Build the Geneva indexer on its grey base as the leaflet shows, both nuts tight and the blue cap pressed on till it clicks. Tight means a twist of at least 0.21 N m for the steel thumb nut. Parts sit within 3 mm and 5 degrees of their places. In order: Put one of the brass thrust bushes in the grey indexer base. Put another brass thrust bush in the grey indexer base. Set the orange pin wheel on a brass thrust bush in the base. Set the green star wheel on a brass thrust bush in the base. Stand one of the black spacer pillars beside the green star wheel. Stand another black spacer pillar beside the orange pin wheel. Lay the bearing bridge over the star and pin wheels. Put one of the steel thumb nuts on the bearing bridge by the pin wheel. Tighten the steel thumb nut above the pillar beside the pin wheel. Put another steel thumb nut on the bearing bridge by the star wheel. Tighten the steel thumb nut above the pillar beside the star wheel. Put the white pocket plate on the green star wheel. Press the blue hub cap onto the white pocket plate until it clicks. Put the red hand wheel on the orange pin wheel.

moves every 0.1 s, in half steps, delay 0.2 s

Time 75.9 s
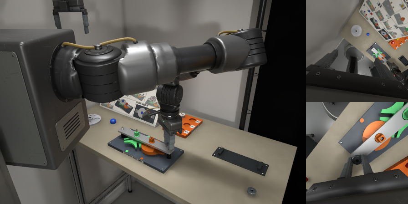C525 R514633427500600500461500592027e562536402 L416535494500600500599500484110e371470447

R498504501502588499500
R498504501500612500500e498502501
R498504501501618502500
R498504501500622500500
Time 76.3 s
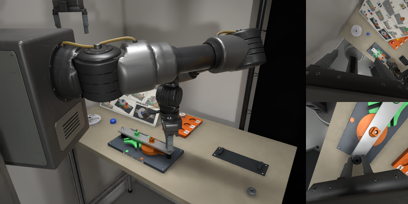C525 R514633427500600500498500600027e562536402 L416535494500600500599500484110e371469447

R498504501500622500500e499500503 Le500500500
R498504501501622502500
R498504501501622502500
R498504501500622500500e499500498
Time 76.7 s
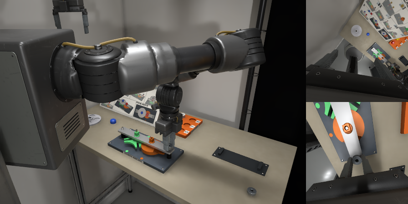C525 R514633427500600500571500571027e562536403 L416535494500600500599500484110e371470447

R498504501500620500500
R498504501500622500500e499500503
R498504501500622500500
R498504501500622500500e499498503 Le497498503
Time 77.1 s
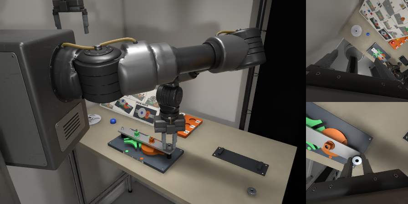C525 R514634427500600500600500497027e562536403 L416535494500600500599500484110e371470447

R498504501500622500500
R498504501500620500500
R498504501500620500500e498502501
R498504501500622500500
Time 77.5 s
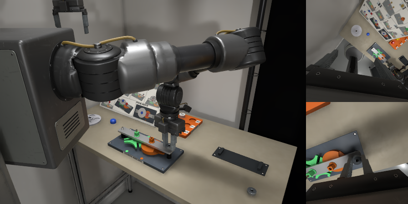C525 R514634427500600500566500425027e562536403 L416535494500600500599500484110e371469447

R498504501500622500500e499500503
R498504501500620500500 Le499498498
R498504501500622500500e497500503
R498504501502620499500 Le503502497
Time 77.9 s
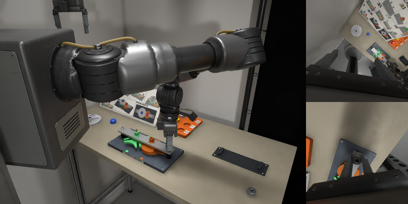C525 R514634427500600500490500400027e562536403 L416534494500600500599500484110e371470447

R498504501503622501500
R498504501501622502500
R498504501501622502500
R498504501500620500500e499502503
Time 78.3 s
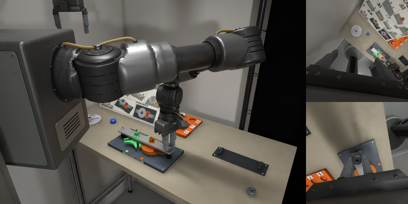C525 R514634427500600500421500439027e561535403 L416534494500600500599500484110e371469446

R498504501500614500500 Le500500500
R498504501500576500500
hold
hold
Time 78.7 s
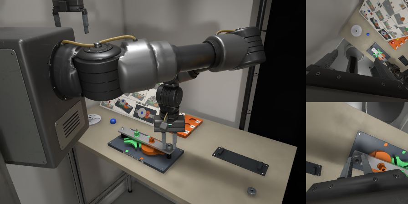C525 R514634427501600500401501512027e561536403 L416535494500600500599500484110e370469447

hold
hold
R498504501501500502511
hold
hold
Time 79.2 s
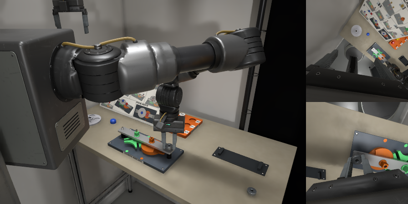C525 R514634427501600500402501519027e561536403 L416535494500600500599500484110e371470447

hold
R500500500500476500500e496494506
R500500500500434500500
R500498500500398500500
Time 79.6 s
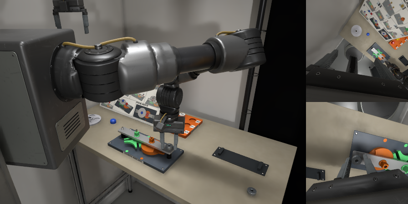C525 R514634427500600500402500518038e562537403 L416535494500600500599500484110e371470447

R499498498500384500500
R499500498500382500500e499498503
R500500500500382500500
R501498502500380500500
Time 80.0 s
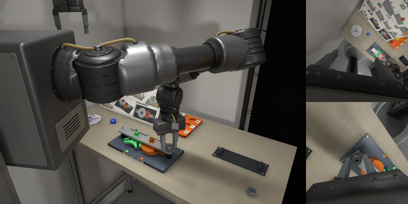C525 R514634427500600500412500453038e562536402 L416535494500600500599500484110e371470446

R500500500499380498500
R500500500500382500500e499498503
R500500500500384500500
R500498500500382500500
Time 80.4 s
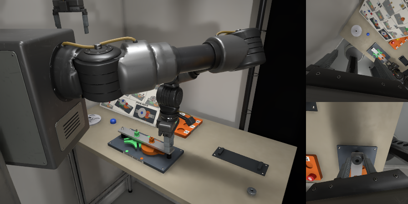C525 R514634427500600500473500404038e562536403 L416535494500600500599500484110e371470447

R500498500502382499500
R500500500500380500500e499498503
R499500498500382500500
R498498501500382500500
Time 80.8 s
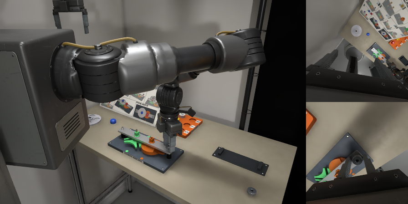C525 R514634427500600500550500414038e562536403 L416535494500600500599500484110e371470446

R498498501500382500500
R500500500500382500500e500498500
R501500497500382500500
R500500500500382500500
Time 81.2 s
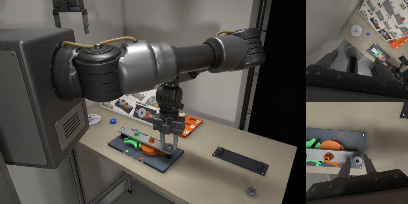C525 R514634427500600500597500476038e562536403 L416535494500600500599500484110e371469447

R500498500500382500500
R500500500500382500500e500498500
R499500498500382500500
R500498500500382500500
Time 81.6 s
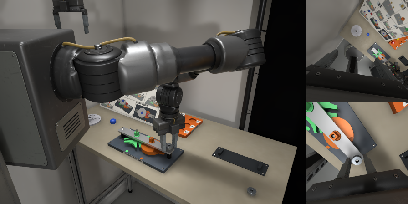C525 R514634427500600500584500554038e562537403 L416535494500600500599500484110e371470447

R500498500500382500500
R500500500500382500500e500498500
R500500500500382500500
R500498500500382500500
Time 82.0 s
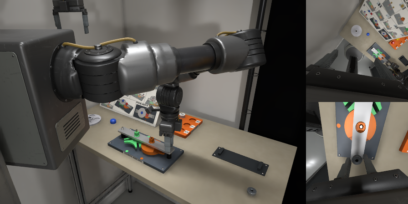C525 R514634427500600500520500598038e562537402 L416535494500600500599500484110e371470446

R500498500500382500500
R499500498500404500500e499500503
R497500499500448500500
R498500501
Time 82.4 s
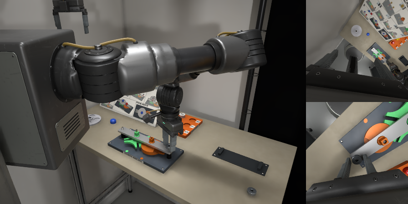C525 R514634427500600501444500583038e562537402 L416535494500600500599500484110e371470446

hold
R500500500500502500463
hold
hold
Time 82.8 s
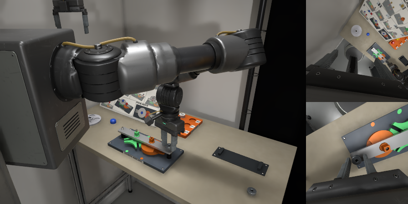C525 R514634427500600500433500574038e562537402 L416535494500600500599500484110e371470447

hold
hold
hold
R498500501500524500500
R498500501500568500500
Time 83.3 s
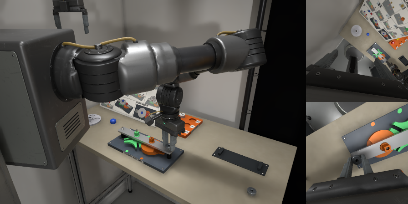C525 R514634427500600500433500575027e562537402 L416535494500600500599500484110e371470447

R498500501500602500500
R500500500500616500500e498494501
R500500500500618500500
R500500500500620500500
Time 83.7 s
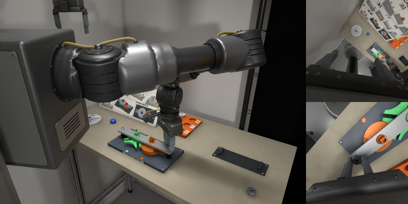C525 R514634427500600500466500594027e562537402 L416535494500600500599500484110e371470447

R500500500500620500500
R500500500500620500500e499498503 Le500500500
R498500501500620500500
R498500501500620500500
